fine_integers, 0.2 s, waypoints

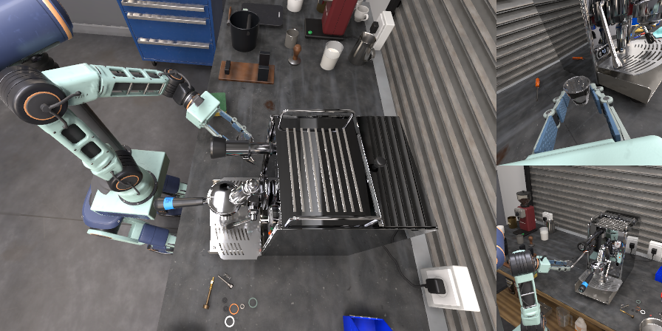R 419 109 110, 82 -46 -35, -50 -87 -3, 50. Camera 462 -313 779, -1 45 -89, 100 8 3
41942,10894,11027,22938,-6358,16092,4987

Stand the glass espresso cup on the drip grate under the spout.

36964,10735,11848,22879,-6900,15776,4012
